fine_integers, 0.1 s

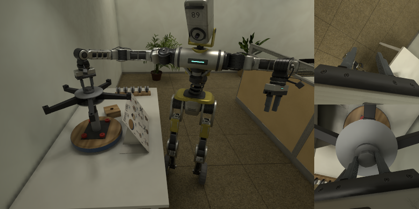R 352 -630 388, -1 -1 -100, 82 -57 0, 42. L 320 389 405, 29 0 -96, 63 -75 19, 52. Base. Camera 1157 56 839, -83 -24 -51, -29 96 1
35209,-63050,38816,27806,14551,-117,4248,31986,38851,40521,28209,10591,4134,5178,0,0,0

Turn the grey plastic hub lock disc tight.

35203,-63049,38816,30292,8044,-25,3669,31961,38858,40519,28207,10592,4146,5178,-19,-5,1
